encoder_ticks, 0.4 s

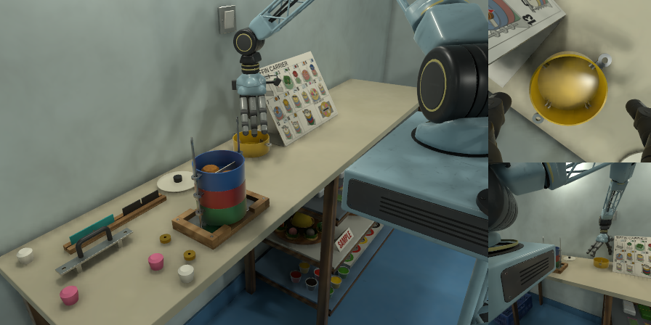R joints 48 56 45 93 -47 52 -117, 743 -223 113, -1 0 -100, -68 73 1, 148, tips 0 -87 176, 30 124 157, 0 84 178, -30 125 157. Torso joints 557. Base. Camera -72 759 592, 59 -67 -45, -76 -64 -4
2590,2683,2557,3110,1508,2643,715,148,0,-87,176,30,124,157,0,84,178,-30,125,157,557,0,0,2048

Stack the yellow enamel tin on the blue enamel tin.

2560,2728,2521,3097,1481,2603,736,148,0,-87,176,30,124,157,0,85,178,-30,125,157,557,0,0,2048
